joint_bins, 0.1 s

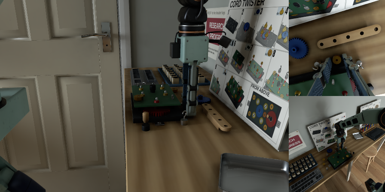R joints 5 35 10 91 -6 55 7, 565 27 29, 0 1 -100, 0 -100 -1, 34. Torso joints 282. Base. Camera 401 -610 261, 7 95 -30, 100 -8 -2

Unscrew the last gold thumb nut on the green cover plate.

126 125 125 125 131 134 139 64 128 128 128 128
